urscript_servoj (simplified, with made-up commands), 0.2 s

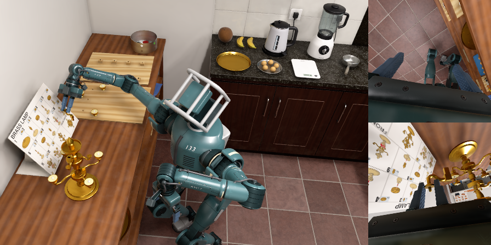R joints 132 91 -101 78 -68 87 143, 432 -550 242, 58 36 -73, -50 86 2, 21. L joints 147 47 -119 105 129 -97 50, 382 228 264, 0 0 -100, 0 -100 0, 110. Torso joints 244. Base. Camera 829 815 1407, -48 -55 -68, -78 63 4
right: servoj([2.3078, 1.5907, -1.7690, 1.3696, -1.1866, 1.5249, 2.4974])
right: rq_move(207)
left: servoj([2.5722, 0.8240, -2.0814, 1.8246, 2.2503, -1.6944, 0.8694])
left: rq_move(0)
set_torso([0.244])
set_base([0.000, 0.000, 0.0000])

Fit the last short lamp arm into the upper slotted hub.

right: servoj([2.2443, 1.4559, -1.7705, 1.3493, -1.0655, 1.4892, 2.4441])
right: rq_move(255)
